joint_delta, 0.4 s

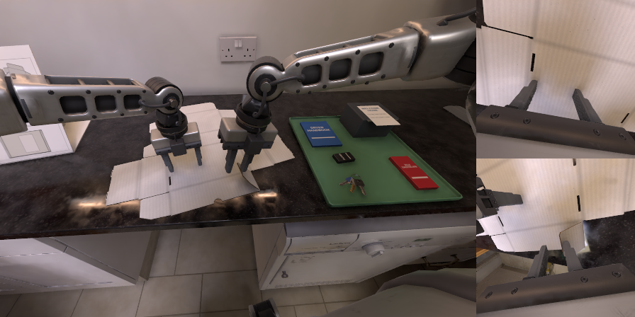R joints 107 41 -110 113 -75 63 -116, 393 -93 72, -1 25 -97, 6 -97 -25, 30. L joints 97 13 -111 78 -79 73 -115, 490 35 15, 1 0 -100, 5 -100 0, 70. Torso joints 419. Base. Head -15 46. Camera 116 -21 394, 67 -18 -72, -26 -96 0

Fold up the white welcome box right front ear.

R432498472489455404488500 L489499495495496491497500 B500500500 E501500
